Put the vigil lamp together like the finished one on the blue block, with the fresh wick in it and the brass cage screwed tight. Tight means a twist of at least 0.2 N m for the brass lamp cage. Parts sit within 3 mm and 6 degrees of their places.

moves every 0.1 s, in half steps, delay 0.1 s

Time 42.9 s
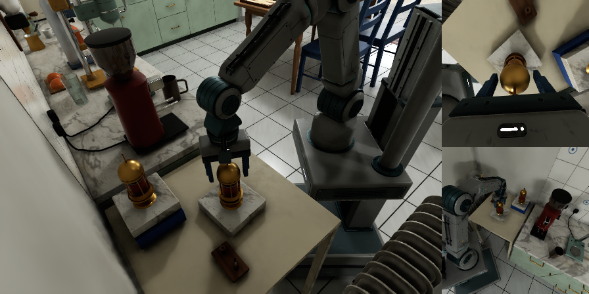C543 R493627360501600499401501485077e557536411

hold
hold
R500500500500502500500
R500500500500520500494
R500500500500544500500
R500500500500568500500
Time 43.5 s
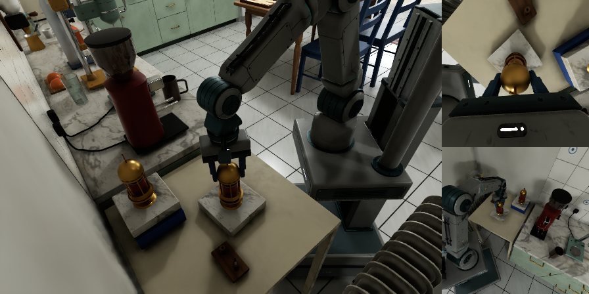C543 R494627360501600499401501490059e557536411

R498500501502586499500
R498500501502596499500
R497500500500598497500
R497500500499598498500
R497500500499598498500
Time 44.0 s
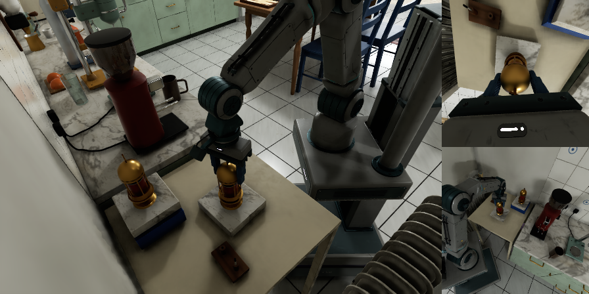C543 R494627360500600499420500560059e559536410

R496500501499598498500
R496500501500600497500
R497500502500600497500
R497500502499598498500
R497500502500598500500
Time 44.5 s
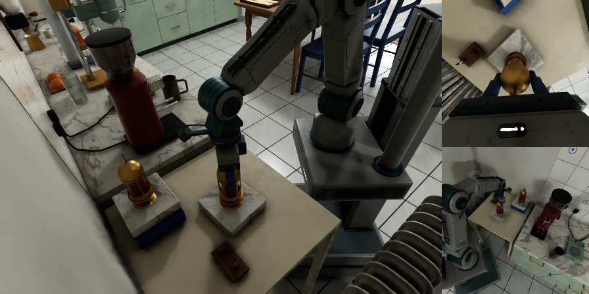C543 R494627360501600500497501600059e560536408

R497500502502600499500
R498500504502600499500
R496500505500598497500
R498500504500598497500
R499500506500598497500
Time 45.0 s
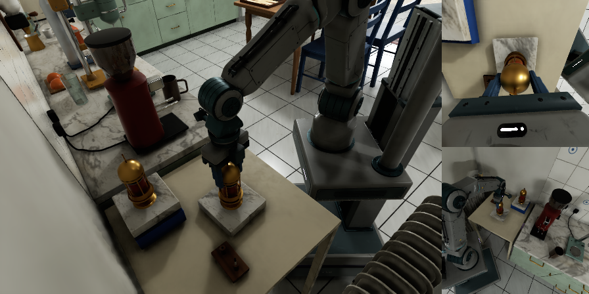C543 R494627359501600499575501566059e561536406

R499500506500600497500
R499500506500596497500
R501498504499584496500
R501498504499564496500
R501498504498536497500
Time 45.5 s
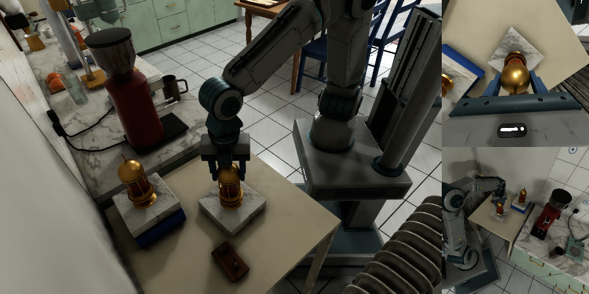C543 R494627359500600498599500487059e563536404

hold
hold
R501500502500500500500
hold
hold
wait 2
